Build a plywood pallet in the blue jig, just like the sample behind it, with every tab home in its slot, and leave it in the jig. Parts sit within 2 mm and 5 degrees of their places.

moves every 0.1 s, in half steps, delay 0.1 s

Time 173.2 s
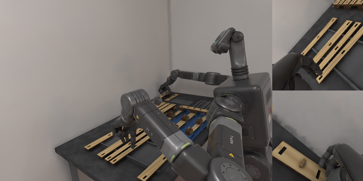C515 R554617629500600500420500559018t517523607i517569608m506544564r490541557l478540552e635574565 L484593404500600500552500415041t515481625i524425626m506425626r490460566l479461560e538578327

R509468396500468500500
R508480386498464501500i501493498m500501499r500502499
R510486383498462499500
R509488379498462499500
R509486381498462501500e543498499
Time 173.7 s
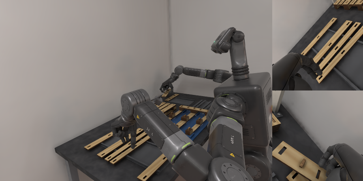C515 R556611606500600500407500537019t517523607i517569608m506545563r490543556l478541551e649574566 L484593403500600500552500415041t515481625i524425626m506425626r490460566l479461560e538578327

R509486381496462501500e537494498
R509486381496460501500
R507486382498462499500
R509488379498462499500
R509488379498460501500
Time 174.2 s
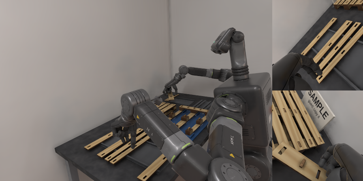C515 R558608577500600500400500506019t517523607i517569608m506545562r490543556l478541551e657573566 L484593403500600500552500415041t515481625i524425626m506425626r490460566l479461560e538579327

R509488381498460501500
R507486382498462501500
R507486382498462499500
R507486382498462499500e478494502
R507486382498462499500e472492504
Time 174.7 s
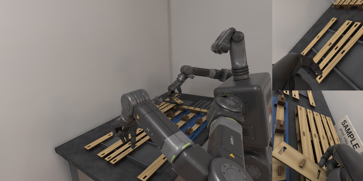C515 R560605544501600499405501470019t517523607i517569608m506545562r490543556l478541551e656573566 L484593403500600500552500415041t515481625i524425626m506425626r490460566l479461560e538578327

R508486384498462501500e466494503
R510490383498462501500e455498502
R508486384498462501500e449496502
R510488383498462499500e440496500
R510492385498462499500e431498496
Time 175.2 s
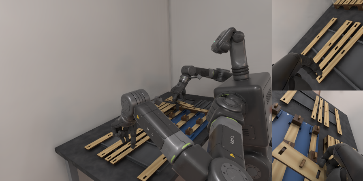C515 R561602515501600499419501441019t517523607i517569608m506545562r490543556l478541551e644572566 L484593403500600500552500415041t515481625i524425626m506425626r490460566l479461560e538578327

R508508400498468501500e438504494
R505530428498476501500
R505540459498486501500
R503538482
R503524495
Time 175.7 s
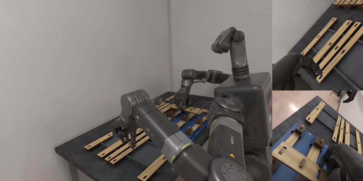C515 R563606496502600499434501425019t517523607i517569608m506545562r490543556l478541551e634574565 L484593403500600500552500415041t515481625i524425626m506425626r490460566l479461560e538578327

R502510499
hold
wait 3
R501500502
R501500504
hold
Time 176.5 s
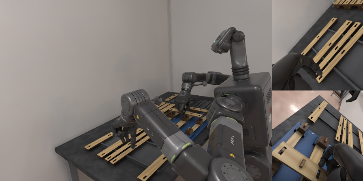C515 R563610496502600499434500425019t517523607i517569608m506545562r490543556l478541551e634576565 L484593403500600500552500415041t515481625i524425626m506425626r490460566l479461560e538578327

hold
hold
R502502499498498499500
R502506499496496499500
R502510501
R502512501
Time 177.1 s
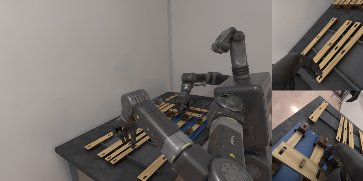C515 R563610496502600497435499424019t517523607i517569608m506545562r490543556l478541551e635577565 L484593403500600500552500415041t515481625i524425626m506425626r490460566l479461560e538578327

R502510501
R502508499
R502504499
R502504499
hold
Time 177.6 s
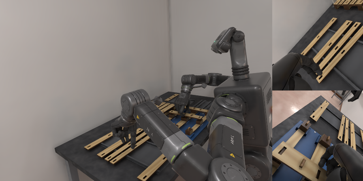C515 R563613496502600497435499424019t517523607i517569608m506545562r490543556l478541551e635579565 L484593403500600500552500415041t515481625i524425626m506425626r490460566l479461560e538578327

hold
hold
R501504502
R501508502
R501510502
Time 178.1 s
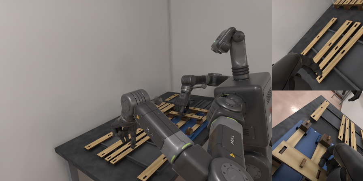C515 R563614496502600497435499424019t517523607i517569608m506545562r490543556l478541551e635579565 L484593403500600500552500415041t515481625i524425626m506425626r490460566l479461560e538578327

R502508501
R502506501
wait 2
Rt500503499i501496499
R502498501t500500501i500499500
Rt500499500i500501500
R502496501t500498500i500502500
Rt500497500i500502500
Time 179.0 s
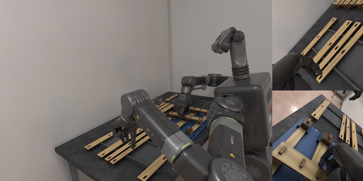C515 R563615496502600497435499424021t517522607i517570608m506545562r490543556l478541551e636580565 L484593403500600500552500415041t515481625i524425626m506425626r490460566l479461560e538578327

R501496502t500497500i500503500
R500496500t499497500i499505500m500499504r500498504l500500502
R500492500m500498507r500499503l500499503
R502482499i499502499m500499508r500498507l501498506
R503468503m500499507r500500504
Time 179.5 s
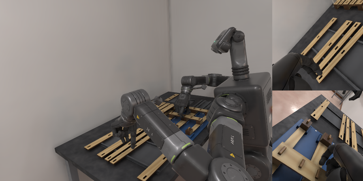C515 R563615496502600497435499424026t517518607i517575608m506544566r490542558l478541553e635580565 L484593403500600500552500415041t515481625i524425626m506425626r490460566l479461560e538578327

R503456518500506500500m500500505r500500504l500500503
R503452541500514500500r500500502l500500502
R505468571500526500500r500500502l500500502
R508490597502534499500m500500501l501499502e572486507
R508504612502540499500r500499501e580492503
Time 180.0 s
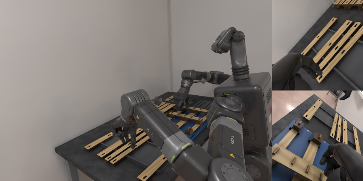C515 R563606506502600497426499432026t516518607i516576607m506543574r490542564l478539558e644575566 L484593403500600500552500415041t515481625i524425626m506425626r490460566l479461560e538578327

R508508612500540500500r500499501e574496498
R505508611500540500500r500499501
R505510611502540499500r500499501
R506508612502542499500
R508508612502542499500
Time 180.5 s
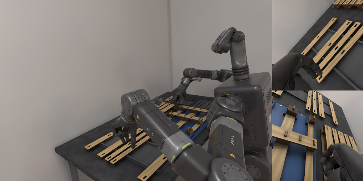C515 R564608531501600496409500458026t516518607i516576607m506543574r490540565l479539559e658574566 L484593403500600500552500415041t515481625i524425626m506425626r490460566l479461560e538578327

R507510610502540499500
R506510612504540499500
R505508611504540499500
R506508612502542501500
R507508610502540501500e508494498
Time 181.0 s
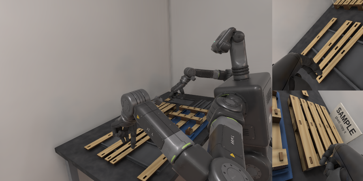C515 R566610561501600498400501496026t516518607i516576607m506543574r490540566l479539559e666575564 L484593403500600500552500415041t515481625i524425626m506425626r490460566l479461560e538578327

R507508610502540501500e502494499
R507508610502540499500e496496501
R505510611502542499500
R505508611502542499500
R505508609504540501500
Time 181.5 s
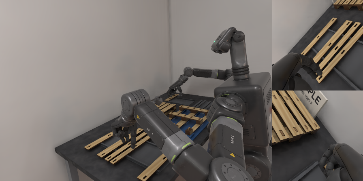C515 R567613589500600498405501532026t516518607i516576607m506543574r490540566l479539559e665574564 L484593403500600500552500415041t515481625i524425626m506425626r490460566l479461560e538578327

R505508611504540501500
R504510607502540499500
R504516590502534499500
R503522570502526499500
R501524541502516499500
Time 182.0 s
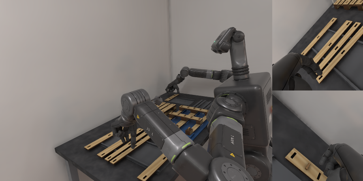C515 R568617615500600499420501560026t516518607i516576607m506543574r490540566l479539559e657576566 L484593403500600500552500415041t515481625i524425626m506425626r490460566l479461560e538578327

R501522518
R501512504502502501500
hold
R502498499
hold
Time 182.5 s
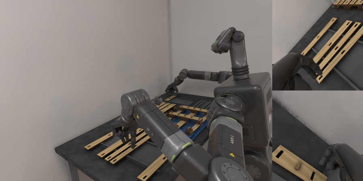C515 R568620619500600500423500564026t516518607i516576607m506543574r490540566l479539559e656577566 L484593403500600500552500415041t515481625i524425626m506425626r490460566l479461560e538578327

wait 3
R499498498
hold
hold
R501498498
hold
hold
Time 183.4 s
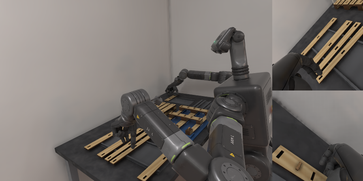C515 R568620619500600500423500564026t516518607i516576607m506543574r490540566l479539559e656577566 L484593403500600500552500415041t515481625i524425626m506425626r490460566l479461560e538578327

R486502504e484494502
R473506507
R463512510
R465516509500502500500
R477518506
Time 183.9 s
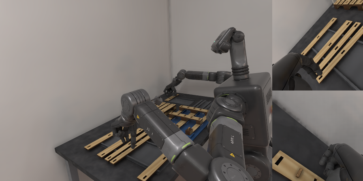C515 R563622620500600500423500564026t516518607i516576607m506543574r490540566l479539559e649577566 L484593403500600500552500415041t515481625i524425626m506425626r490460566l479461560e538578327

R488514503
R495508505
R494502508
R490502509
R488502509
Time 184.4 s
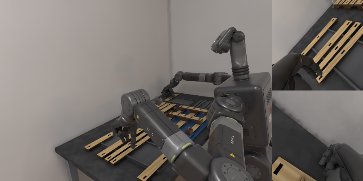C515 R559625622500600500424500565026t516518607i516576607m506543574r490540566l479539559e645578566 L484593403500600500552500415041t515481625i524425626m506425626r490460566l479461560e538578327

R488502509t500499500
R491502511
R491502511
R492500510
R501490504
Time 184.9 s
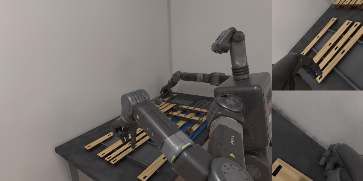C515 R556625624500600500424500565027t516517606i516576607m506543574r490540566l479539559e640578566 L484593403500600500552500415041t515481625i524425626m506425626r490460566l479461560e538578327

R514478498
R529472494
R539478491
R537488490t500501500
R525494493
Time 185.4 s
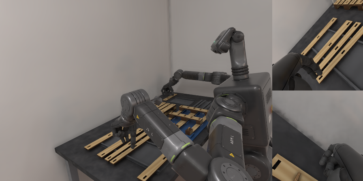C515 R562621623500600500424500565027t516517606i516576607m506543574r490540566l479539559e647577566 L484593403500600500552500415041t515481625i524425626m506425626r490460566l479461560e538578327

R512496497
hold
hold
R507502496
R512506492499502498500
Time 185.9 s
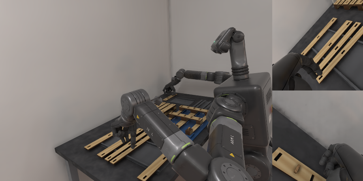C515 R564620622500600500424500565026t516518606i516576607m506543574r490540566l479539559e649577566 L484593403500600500552500415041t515481625i524425626m506425626r490460566l479461560e538578327

R511510493
R505512496
R502518499
R502522499
R500518500
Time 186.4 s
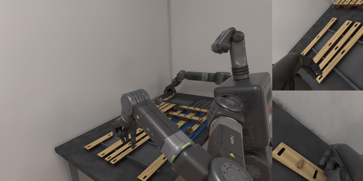C515 R565625622501600500424501565026t516518606i516576607m506543574r490540566l479539559e650578566 L484593403500600500552500415041t515481625i524425626m506425626r490460566l479461560e538578327

R500512500
hold
R502510499t501500500
hold
hold
R502506499
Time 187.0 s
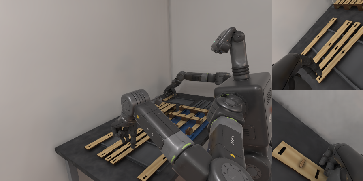C515 R565625622501600499424501565026t515518607i516576607m506543574r490540566l479539559e650579566 L484593403500600500552500415041t515481625i524425626m506425626r490460566l479461560e538578327

R502500499e508494500
R502494499
R502488499t502500500
R502486499
hold
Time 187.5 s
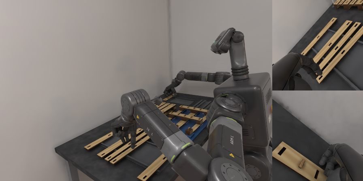C515 R565624622501600499424501565026t517518607i516576607m506543574r490540566l479539559e650577566 L484593403500600500552500415041t515481625i524425626m506425626r490460566l479461560e538579327

Rt499500500
Rt499500500
hold
R500500500501500502500
R499504502
R497506505
R495508505
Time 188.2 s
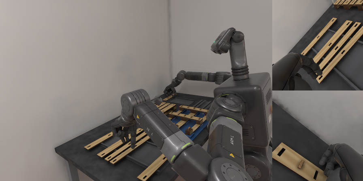C515 R565624622500600500424500565026t516518607i516576607m506543574r490540566l479539559e650578566 L484593403500600500552500415041t515481625i524425626m506425626r490460566l479461560e538579327

R493506506
R491504506
R490500509
R488498509
R491496506
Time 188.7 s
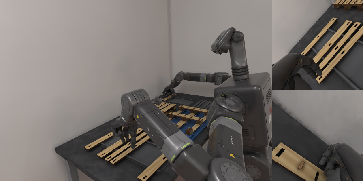C515 R562626624500600500424500565026t516518607i516576607m506543574r490540566l479539559e646578566 L484593403500600500552500415041t515481625i524425626m506425626r490460566l479461560e538579327

R497496503
hold
hold
R505498496
R509500495502502501500
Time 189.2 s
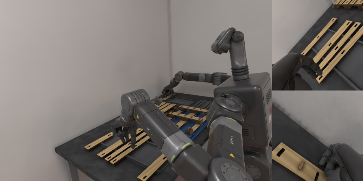C515 R561625624500600500424500565026t516518607i516576607m506543574r490540566l479539559e645578566 L484593403500600500552500415041t515481625i524425626m506425626r490460566l479461560e538579327

R509504495
R505506496
R502504499
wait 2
Rt501505500i501495500
hold
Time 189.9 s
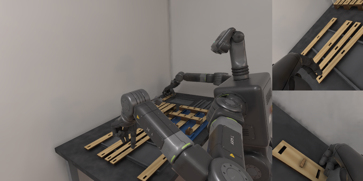C515 R562626624499600501425499566026t516518606i516575607m506543574r490540566l479539559e647579566 L484593403500600500552500415041t515481625i524425626m506425626r490460566l479461560e538579327

hold
Ri500495500
Rt500497500
Rt500499500i500499500
Rt500502499i501498499m500500497r500501498l500501498
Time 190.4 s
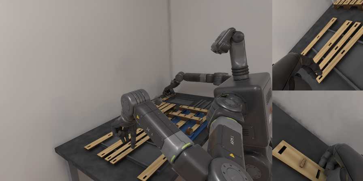C515 R562626624499600501425499566020t517521606i517569607m506543574r490540566l479539559e647579566 L484593403500600500552500415041t515481625i524425626m506425626r490460566l479461560e538579327

Rt500506499i501497499r500500497l501500497
Rm500500497
Rt500506499i500494499m500500497r500500497l501500498
Rm500500497r500500497l500500498
Ri501493498m500500497l500500498
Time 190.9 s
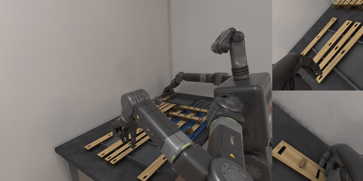C515 R562626624499600501425499566019t516523606i517569607m506543570r490540562l479539556e647579566 L484593403500600500552500415041t515481625i524425626m506425626r490460566l479461560e538579327

Rt501506498m500500497r500500497l500500498
R502498501
R502486499m500500497r500501497l500501498
R502468499
R500442494500498500500m500500497l500501498
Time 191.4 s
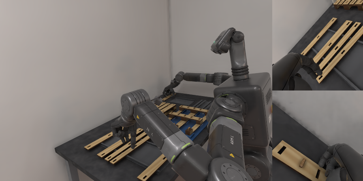C515 R562624624500600501425499566018t517523607i517569608m506543565r490541558l479540553e647578566 L484593404500600500552500415041t515481625i524425626m506425626r490460566l479461560e538579327

R499428482500494500500m500501498r499501498
R495434450500486500500
R490452420500476500500e529480500
R488470395498470501500m500501499r500502499l500501499e533486499
R486482390498468501500
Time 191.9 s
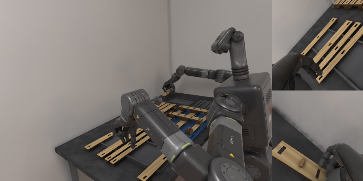C515 R560611610499600501416499555019t517523607i517569608m506545563r490542556l478541551e652573566 L484593403500600500552500415041t515481625i524425626m506425626r490460566l479461560e538578327

R485490386498466499500
R485494386498466499500
R485492386498466499500
R485492386498466501500
R485490384498466501500e500496500
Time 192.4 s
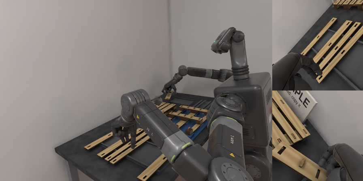C515 R556609582500600500404500528019t517523607i517569608m506545562r490543556l478542551e656574566 L484593403500600500552500415041t515481625i524425626m506425626r490460566l479461560e538578327

R487492383498466501500e494494502
R485490386498466499500
R486490388498466499500
R485490386498466501500
R486492388498466501500
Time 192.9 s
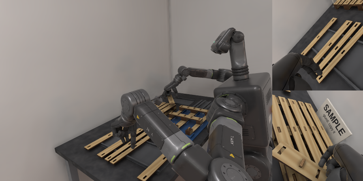C515 R552607553500600500400500500019t517523607i517569608m506545562r490543556l478542551e652573566 L484593403500600500552500415041t515481625i524425626m506425626r490460566l479461560e538579327

R485492386498466501500
R486490390498466499500e454494500
R486490388498466499500e446492498
R486490388498468501500e441494495
R487492385498466501500e434498493
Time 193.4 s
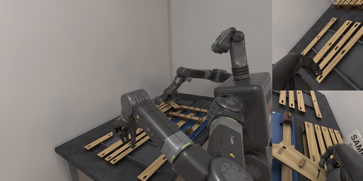C515 R548605524501600499404501471019t517523607i517569608m506545562r490543556l478542551e640572566 L484593403500600500552500415041t515481625i524425626m506425626r490460566l479461560e538578327

R486490388498466501500e431496490
R486490388498466501500
R486490390498468501500
R488492389498468501500
R488490387498466501500
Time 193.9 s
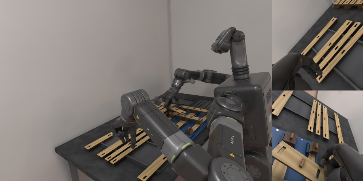C515 R544603496502600498417500444019t517523607i517569608m506545562r490543556l478542551e620572562 L484593403500600500552500415041t515481625i524425626m506425626r490460566l479461560e538578327

R486492388500466500500
R486498390500468500500e414492459
R491514413498476501500
R494530439498482501500
R498534469498490501500
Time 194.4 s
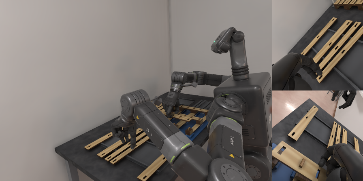C515 R541605472502600499433501426019t517523607i517569608m506545562r490543556l478542551e602572553 L484593403500600500552500415041t515481625i524425626m506425626r490460566l479461560e538578327

R501530487
hold
hold
R502498501
hold
hold
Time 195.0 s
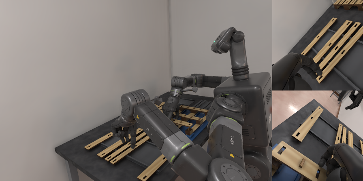C515 R541610471502600498434500425019t517523607i517569608m506545562r490543556l478542551e601575552 L484593403500600500552500415041t515481625i524425626m506425626r490460566l479461560e538578327

hold
hold
R502498501
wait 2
R501502504498498501500
R499508504
R499512504
R501512502
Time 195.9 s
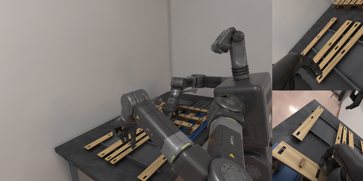C515 R541611471502600497435499424019t517523607i517569608m506545562r490543556l478542551e602576552 L484593403500600500552500415041t515481625i524425626m506425626r490460566l479461560e538578327

R502510501
R502506499
R502504499
R502504501
hold
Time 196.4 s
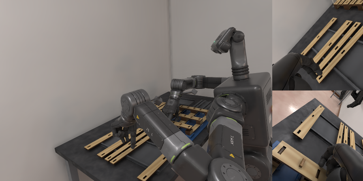C515 R541613471502600497435499424019t517523607i517569608m506545562r490543556l478542551e602577552 L484593403500600500552500415041t515481625i524425626m506425626r490460566l479461560e538578327

hold
hold
R502502499
R502508499
R502510499
R502508501
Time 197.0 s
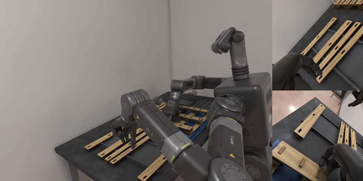C515 R541615471502600498435500424019t517523607i517569608m506545562r490543556l478542551e602579552 L484593403500600500552500415041t515481625i524425626m506425626r490460566l479461560e538578327

R502504501499500502500
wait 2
Rt499504499i500494498
Rt500501500i500498500
Rt500499500i500501500
R502498501t500498500
Rt500497500i500502500
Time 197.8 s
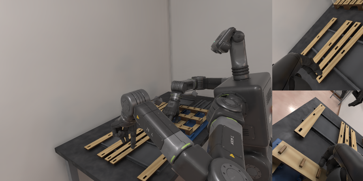C515 R541616471501600497435498424020t517522607i517570608m506545562r490543556l478542551e603579553 L484593403500600500552500415041t515481625i524425626m506425626r490460566l479461560e538578327

Rt500497500i500502500
Rt499496500i499505500m500499502r500499501l500499501
Rm500499506r500499502
Rt499499500r500498506l500499504
Rm500500506r500499504l501499504
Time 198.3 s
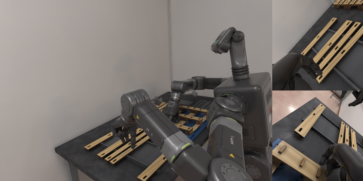C515 R541616471501600497435498424027t516518607i516576608m506544567r490542558l478540552e603579553 L484593403500600500552500415041t515481625i524425626m506425626r490460566l479461560e538578327

Rm500500506r500497504l501499506
Rr500499505
R502496499m500500504l500499504
Rl500500502
R500494500r500500502
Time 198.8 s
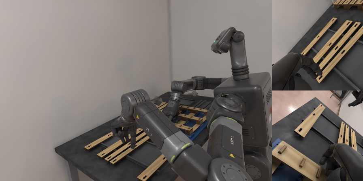C515 R541615471501600497435498424027t516518607i516576608m506544574r490540565l478539559e603579553 L484593403500600500552500415041t515481625i524425626m506425626r490460566l479461560e538578327

Rr500500501
R502494501
R502482501
R503468503
R508452514500504500500
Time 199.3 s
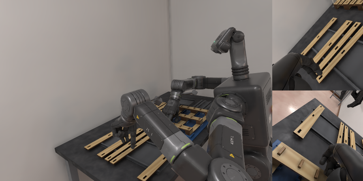C515 R541612471501600497435498424027t516518607i516576608m506544574r490540566l478539559e602577553 L484593403500600500552500415041t515481625i524425626m506425626r490460566l479461560e538578327

R520444534500510500500
R534452563500518500500e557468534
R547470587502524499500e585478545
R553482602502530499500e604488546
R554484606500530500500e610494538
